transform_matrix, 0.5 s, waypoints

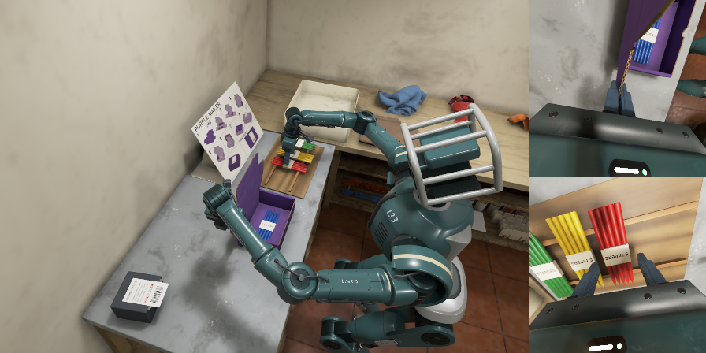R 522 -355 854, 1 0 -100, 6 100 0, 67. L 588 156 946, -3 -32 -95, -100 2 2, 2. Base. Camera 297 771 1803, 21 -70 -69, -95 -31 3
right matrix: -0.998 0.058 0.006 0.522 0.058 0.998 0.000 -0.355 -0.006 0.000 -1.000 0.854; gripper: 0.067
left matrix: -0.010 -1.000 -0.025 0.588 -0.948 0.018 -0.319 0.156 0.319 0.020 -0.948 0.946; gripper: 0.002
base: 0.000 0.000 0.000

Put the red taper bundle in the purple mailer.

right matrix: -0.998 0.058 0.005 0.522 0.058 0.998 -0.001 -0.355 -0.005 -0.001 -1.000 0.813; gripper: 0.018
left matrix: -0.002 -1.000 -0.024 0.588 -0.948 0.010 -0.318 0.156 0.318 0.022 -0.948 0.946; gripper: 0.000
